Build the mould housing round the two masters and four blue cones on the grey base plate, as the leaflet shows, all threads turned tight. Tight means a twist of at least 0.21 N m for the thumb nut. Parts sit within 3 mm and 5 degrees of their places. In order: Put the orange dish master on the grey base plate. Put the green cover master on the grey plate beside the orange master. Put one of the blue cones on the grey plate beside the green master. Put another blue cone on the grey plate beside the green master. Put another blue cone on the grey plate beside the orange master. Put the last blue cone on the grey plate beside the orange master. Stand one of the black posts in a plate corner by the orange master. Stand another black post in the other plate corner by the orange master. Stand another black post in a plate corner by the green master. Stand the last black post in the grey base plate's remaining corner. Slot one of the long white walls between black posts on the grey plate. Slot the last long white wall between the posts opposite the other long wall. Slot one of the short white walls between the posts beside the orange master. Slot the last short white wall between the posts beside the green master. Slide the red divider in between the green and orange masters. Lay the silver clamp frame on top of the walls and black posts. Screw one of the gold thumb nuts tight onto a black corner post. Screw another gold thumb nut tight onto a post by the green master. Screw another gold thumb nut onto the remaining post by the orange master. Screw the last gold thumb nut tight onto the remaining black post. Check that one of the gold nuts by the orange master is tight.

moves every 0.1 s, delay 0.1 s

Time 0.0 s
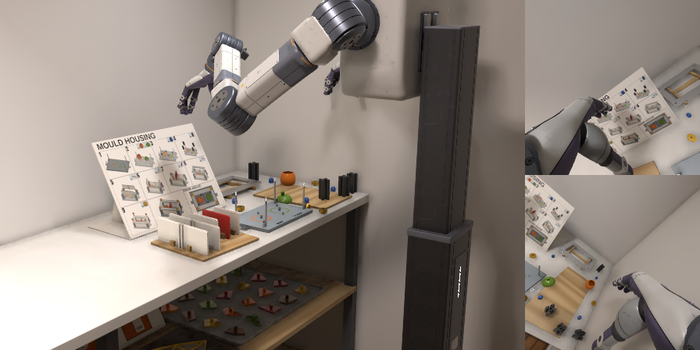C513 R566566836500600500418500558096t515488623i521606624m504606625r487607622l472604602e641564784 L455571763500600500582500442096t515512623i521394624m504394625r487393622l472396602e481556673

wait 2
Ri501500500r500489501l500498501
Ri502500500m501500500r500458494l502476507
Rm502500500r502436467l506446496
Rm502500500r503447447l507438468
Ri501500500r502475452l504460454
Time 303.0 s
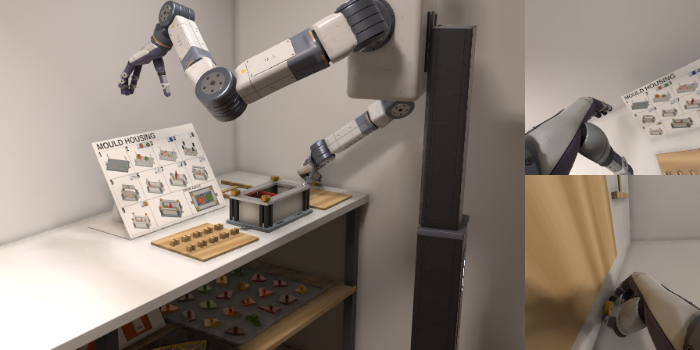C513 R547652867541571558418500558011t515527624i515564625m506544572r490540564l479539558e605565795 L422549717500600500592500460096t515512623i521394624m504394625r487393622l472396602e476541642

Rt501514496i502488496m500500497r500500497l501501498
R500498500m500500497r500500497l501500498
R500488500m500500497r500500497l500500498
R499475498m500500497r500500497l500500498
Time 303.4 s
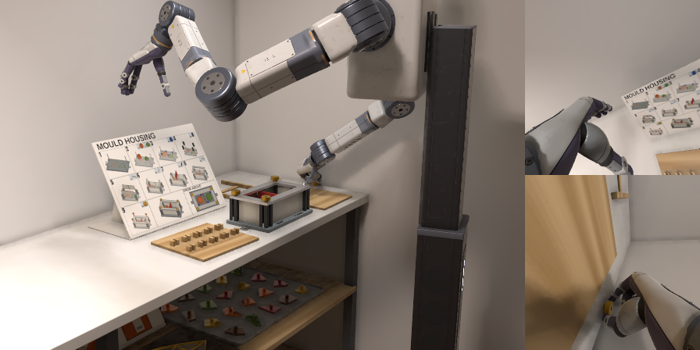C513 R547651867541571558418500558011t515528624i516564625m506544569r490540561l479540555e606565796 L422549717500600500592500460096t515512623i521394624m504394625r487393622l472396602e476541642

R494467489
R488467476m500500497r500501497l500501498
R482474463e508495502
R478483456m500500497l500501498e500503497
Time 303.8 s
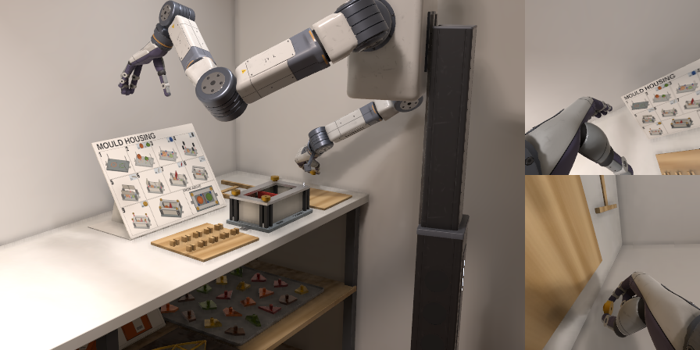C513 R543638858540571558418500557011t515528624i516564625m506544566r490540558l479541552e613560798 L422549717500600500592500460096t515512623i521394624m504394625r487393622l472396602e476541642

R475489452
R476489452m500501498r499501499l500501499
R479488450
R483489449
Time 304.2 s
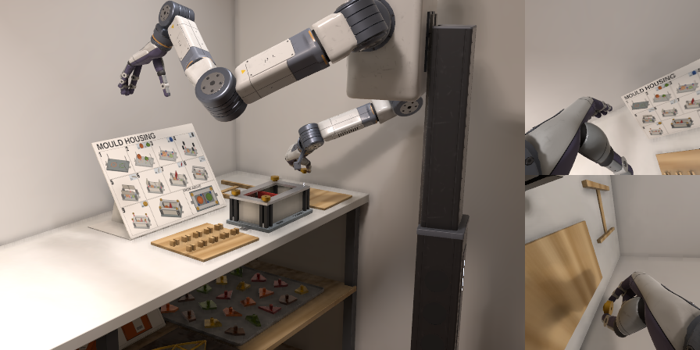C513 R533633838540571558418500558011t515528624i516564625m506545563r490541556l478542551e611565794 L422549717500600500592500460096t515512623i521394624m504394625r487393622l472396602e476541642

R486489448r500502499
R490489448e495513485
R495489447e496512485
R498489446
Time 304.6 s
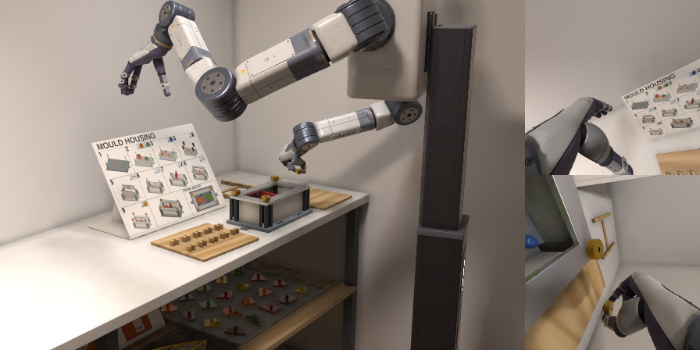C513 R529628816540571558418499557011t515528624i516564625m506545563r490543556l478542551e609571787 L422549717500600500592500460096t515512623i521394624m504394625r487393622l472396602e476541642

R501489447
R504490447
R505490447
R505491450
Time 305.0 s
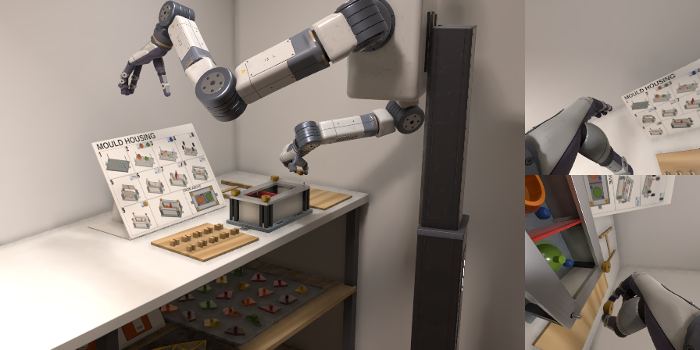C513 R530624794540571558418500557011t515528624i516564625m506545563r490543556l478542551e609576778 L422549717500600500592500460096t515512623i521394624m504394625r487393622l472396602e476541642

R503498464
R501506478e496505490
R500507491
R500503498
